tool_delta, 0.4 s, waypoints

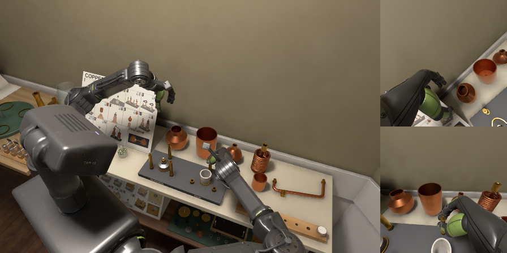R 89 813 700, -46 80 39, 59 -5 80, 4, tips 16 38 124, 23 54 124, 9 59 125, -10 43 56, -21 42 51. L -98 643 848, 0 100 0, -53 0 -85, 58, tips 15 -10 124, 23 -83 126, 6 -83 125, -10 -40 66, -21 -39 60. Base. Camera 909, 0 67 74, 100 -1 0

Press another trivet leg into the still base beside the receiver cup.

R500499499500500500501t500498500i500502500m500502500r500500500l500499500 L500501499500500500501t500500500i500500500m500499500r500500499l500500500 B500500500
